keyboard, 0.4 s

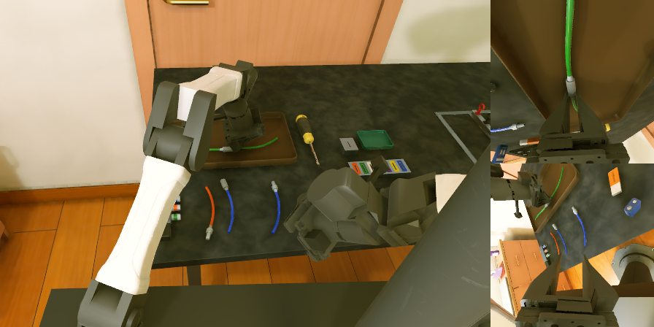R 157 550 429, -42 74 53, 65 65 -39, 38. L 13 682 719, 30 94 19, -14 -15 98, 12. Camera 701, 4 72 69, 100 -6 0

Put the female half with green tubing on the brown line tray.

L> r3 z16
